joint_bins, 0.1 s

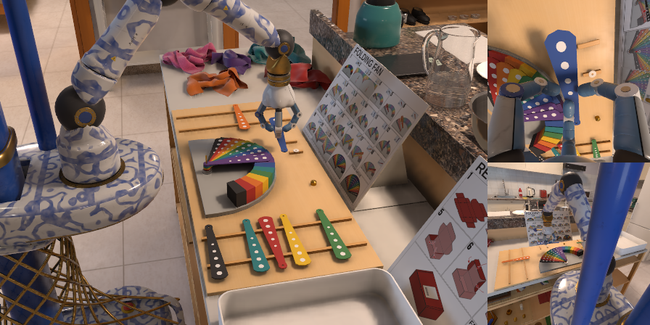R joints -15 35 -8 93 5 52 49, 554 74 877, 0 -1 -100, 71 -70 1, 26, tips 0 -23 132, 19 13 132, -15 9 130. Torso joints 482. Base. Camera 216 -1170 1573, 16 84 -52, 98 -20 -2

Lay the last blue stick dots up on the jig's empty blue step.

118 128 127 126 128 130 142 18 128 128 128 128 128 128 128 128 128 128 128 128 128
